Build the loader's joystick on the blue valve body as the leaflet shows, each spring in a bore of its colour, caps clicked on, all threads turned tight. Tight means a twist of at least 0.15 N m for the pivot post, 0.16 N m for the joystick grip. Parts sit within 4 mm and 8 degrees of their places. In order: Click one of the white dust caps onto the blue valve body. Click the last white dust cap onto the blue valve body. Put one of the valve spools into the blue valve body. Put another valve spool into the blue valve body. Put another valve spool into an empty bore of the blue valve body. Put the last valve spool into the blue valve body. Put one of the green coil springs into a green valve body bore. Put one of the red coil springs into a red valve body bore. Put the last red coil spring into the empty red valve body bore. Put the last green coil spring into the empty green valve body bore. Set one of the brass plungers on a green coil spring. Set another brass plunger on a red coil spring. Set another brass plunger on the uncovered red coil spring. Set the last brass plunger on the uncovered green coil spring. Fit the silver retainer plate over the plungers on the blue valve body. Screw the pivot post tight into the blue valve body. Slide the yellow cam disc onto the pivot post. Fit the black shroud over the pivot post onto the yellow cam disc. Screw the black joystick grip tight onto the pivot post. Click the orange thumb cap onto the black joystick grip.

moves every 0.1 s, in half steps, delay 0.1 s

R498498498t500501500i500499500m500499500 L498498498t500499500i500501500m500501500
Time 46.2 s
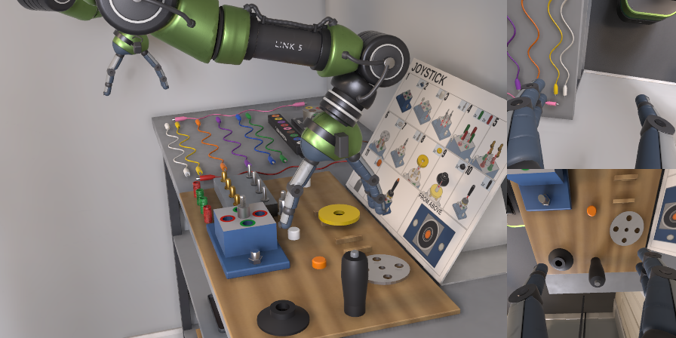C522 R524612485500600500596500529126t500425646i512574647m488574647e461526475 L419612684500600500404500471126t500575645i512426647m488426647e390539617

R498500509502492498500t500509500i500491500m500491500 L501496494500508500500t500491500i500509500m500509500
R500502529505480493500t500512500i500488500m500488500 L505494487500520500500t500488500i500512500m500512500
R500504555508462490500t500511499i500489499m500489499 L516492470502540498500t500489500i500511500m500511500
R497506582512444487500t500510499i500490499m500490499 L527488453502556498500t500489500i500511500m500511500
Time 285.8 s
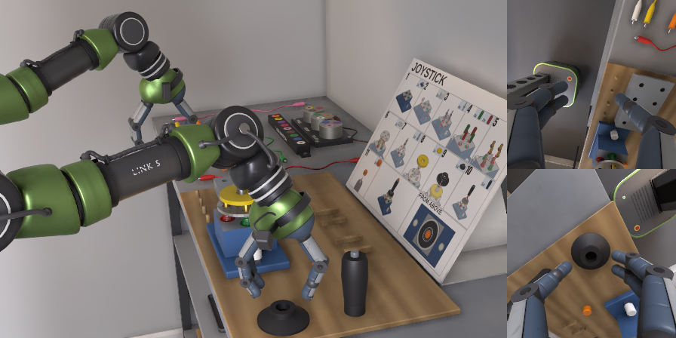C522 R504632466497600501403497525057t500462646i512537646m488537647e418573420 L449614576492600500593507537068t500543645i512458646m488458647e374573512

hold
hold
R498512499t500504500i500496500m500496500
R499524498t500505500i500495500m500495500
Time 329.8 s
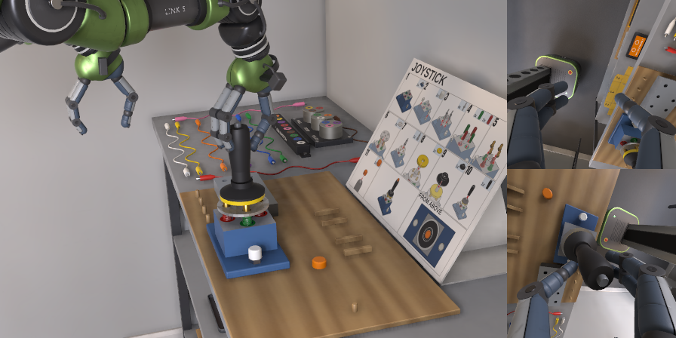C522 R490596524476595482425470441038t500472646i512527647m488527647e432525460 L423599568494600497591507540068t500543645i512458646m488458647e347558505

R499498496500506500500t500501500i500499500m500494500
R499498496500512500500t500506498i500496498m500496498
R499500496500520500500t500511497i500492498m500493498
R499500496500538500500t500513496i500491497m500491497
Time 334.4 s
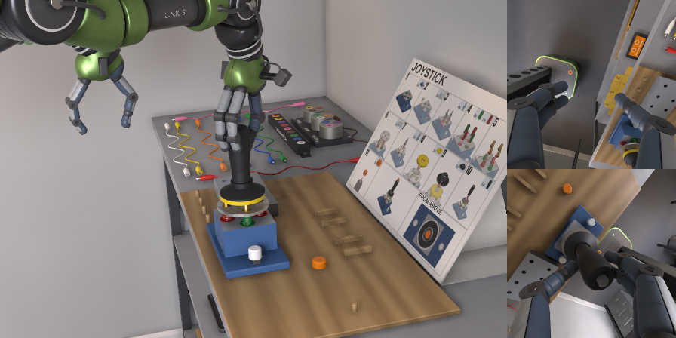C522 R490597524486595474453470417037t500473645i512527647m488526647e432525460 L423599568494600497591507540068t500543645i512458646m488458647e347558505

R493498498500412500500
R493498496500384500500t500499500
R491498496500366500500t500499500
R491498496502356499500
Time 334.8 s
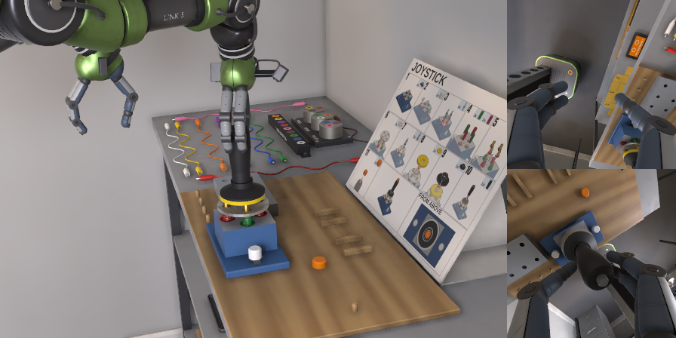C522 R489597524498595469493469405042t500470645i512530647m488529647e431526460 L423599568494600497591507540068t500543645i512458646m488458647e347558505

R491498496502354501500
R492498494501354502500
R494498493501354502500
R496498493500354500500
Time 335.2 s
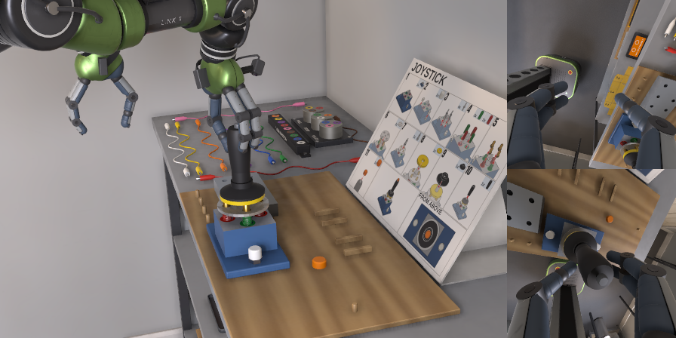C522 R488597523521595478565470431043t500470645i512530647m488529647e431527459 L423599568494600497591507540068t500543645i512458646m488458647e347558505

R496498493500354500500
R497498490500354500500
R497498490498354501500
R499498490498354501500
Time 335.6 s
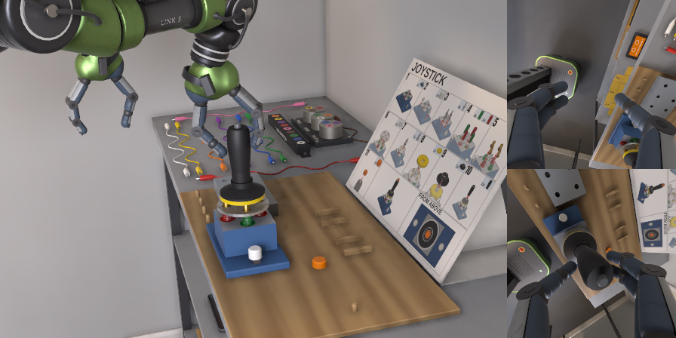C522 R489597523531595501595469503043t500470645i512530647m488529647e430528459 L423599568494600497591507540068t500543645i512458646m488458647e347558505

R500498492498354501500
R500498494498354501500
R500498494498354501500
R503498495498354501500
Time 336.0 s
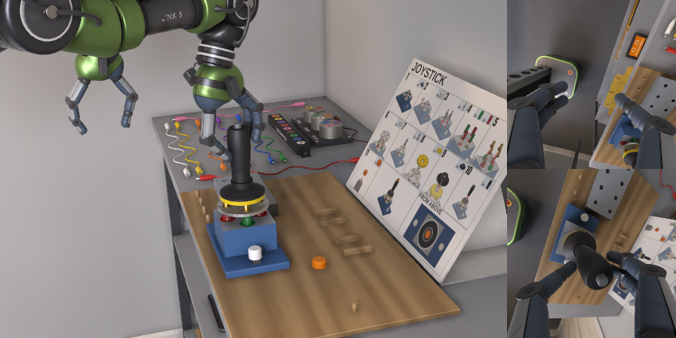C522 R489597522520595524562469572043t500470645i512530647m488529647e430528458 L423599568494600497591507540068t500543645i512458646m488458647e347558505

R503498495498354501500
R503498497498354501500
R503498497498354499500
R503498497499358498500
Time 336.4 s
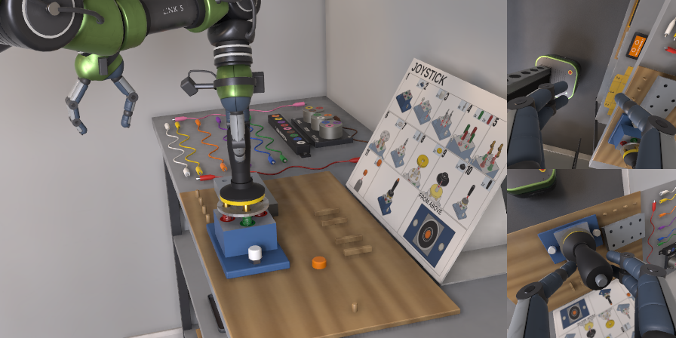C522 R489597523496595530487469594043t500470645i512530647m488529647e431527459 L423599568494600497591507540068t500543645i512458646m488458647e347558505

R501498498499380498500
R501498498499410498500
R499498498499442498500
R499498498499464498500
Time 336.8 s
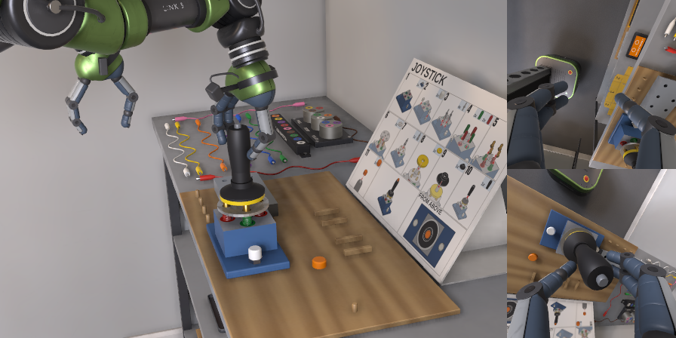C522 R490597523477595520428470563043t500470645i512530647m488529647e431526459 L423599568494600497591507540068t500543645i512458646m488458647e347558505

R498498499500482500500
R497498497500492500500
hold
hold
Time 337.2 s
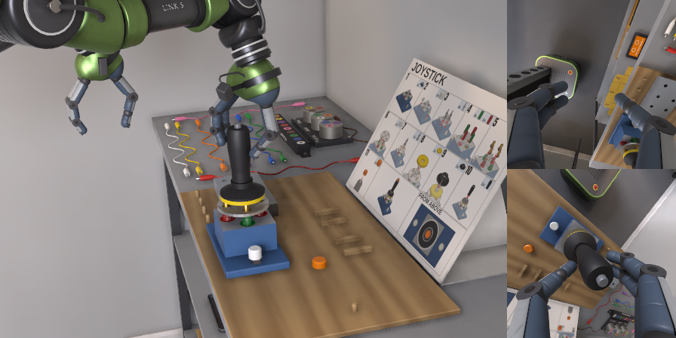C522 R490597523475595516419470551043t500470645i512530647m488529647e431526459 L423599568494600497591507540068t500543645i512458646m488458646e347558505

hold
Rt500505500i500494500m500494500
R497498497500502500500
R497498497500504500500t500505500i500494500m500494500
R497498497500506500500t500500499i500494500m500499500
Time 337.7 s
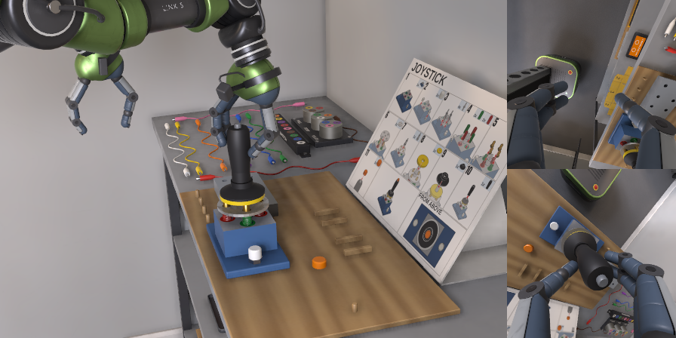C522 R490597523475595516419470551036t500473646i512526647m488526647e431526459 L423599568494600497591507540068t500543645i512458646m488458647e347558505

R499498496500510500500t500506498i500496498m500495498
R499500496500516500500t500512496i500492497m500491497
R499498496500526500500t500517495i500489496m500487496
R496498495502542499500t500515496
